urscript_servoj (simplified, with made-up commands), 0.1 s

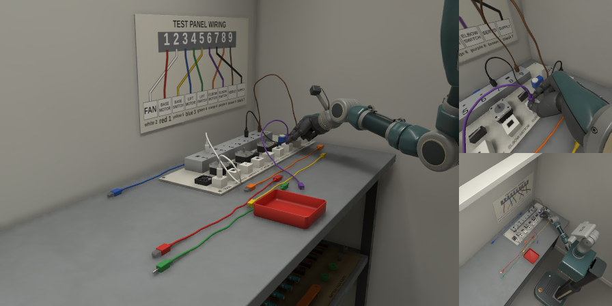R joints 5 12 26 89 14 -41 49, 579 -420 48, 66 28 -70, 45 -89 7, 0, tips 18 36 124, 17 58 126, 6 45 63, -10 43 56, -22 41 51. Torso joints 780. Base. Camera 13 854 399, 51 -81 -28, -85 -53 1
servoj([0.0956, 0.2104, 0.4514, 1.5616, 0.2521, -0.7166, 0.8639])
rq_move(254)
set_thumb([0.018, 0.036, 0.124])
set_index([0.017, 0.058, 0.126])
set_middle([0.006, 0.045, 0.063])
set_ring([-0.010, 0.043, 0.056])
set_little([-0.022, 0.041, 0.051])
set_torso([0.780])
set_base([0.000, 0.000, 0.0000])

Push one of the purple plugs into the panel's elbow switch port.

servoj([0.0975, 0.2080, 0.4509, 1.5663, 0.2462, -0.7318, 0.8659])
rq_move(251)
set_thumb([0.018, 0.034, 0.124])
set_index([0.015, 0.059, 0.126])
set_ring([-0.010, 0.042, 0.056])
set_little([-0.021, 0.041, 0.051])
